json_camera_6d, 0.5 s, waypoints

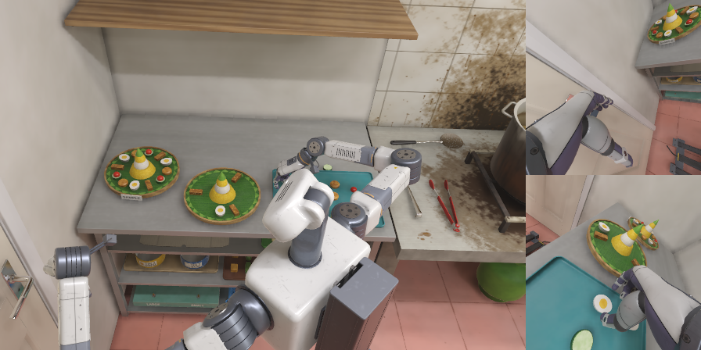R 89 45 1730, -4 73 68, -100 -4 -2, 32, tips 15 15 124, 15 79 125, 6 44 74, -10 40 66, -21 39 60. L -493 276 1174, -4 73 68, 72 50 -49, 96, tips 15 12 123, 21 -106 124, 4 -106 125, -13 -107 122, -28 -104 102. Base. Camera 1268, 4 -73 -68
{"right": {"position": [0.089, 0.045, 1.730], "rotation": [-0.012, 0.678, -0.735, -0.999, -0.040, -0.021], "gripper": 0.032, "thumb": [0.015, 0.015, 0.124], "index": [0.015, 0.079, 0.125], "middle": [0.006, 0.044, 0.074], "ring": [-0.010, 0.040, 0.066], "little": [-0.021, 0.039, 0.060]}, "left": {"position": [-0.493, 0.276, 1.174], "rotation": [0.697, -0.469, 0.543, 0.716, 0.497, -0.490], "gripper": 0.096, "thumb": [0.015, 0.012, 0.123], "index": [0.021, -0.106, 0.124], "middle": [0.004, -0.106, 0.125], "ring": [-0.013, -0.107, 0.122], "little": [-0.028, -0.104, 0.102]}, "base": [0.000, 0.000, 0.000]}

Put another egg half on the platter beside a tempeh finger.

{"right": {"position": [0.091, 0.070, 1.754], "rotation": [-0.012, 0.683, -0.730, -0.999, -0.036, -0.017], "gripper": 0.032, "thumb": [0.015, 0.015, 0.124], "index": [0.015, 0.079, 0.125], "middle": [0.006, 0.044, 0.074], "ring": [-0.010, 0.040, 0.065], "little": [-0.021, 0.039, 0.060]}, "left": {"position": [-0.493, 0.276, 1.174], "rotation": [0.697, -0.469, 0.543, 0.716, 0.498, -0.489], "gripper": 0.096, "thumb": [0.015, 0.012, 0.123], "index": [0.021, -0.106, 0.124], "middle": [0.004, -0.106, 0.125], "ring": [-0.013, -0.107, 0.122], "little": [-0.028, -0.104, 0.102]}, "base": [0.000, 0.000, 0.000]}
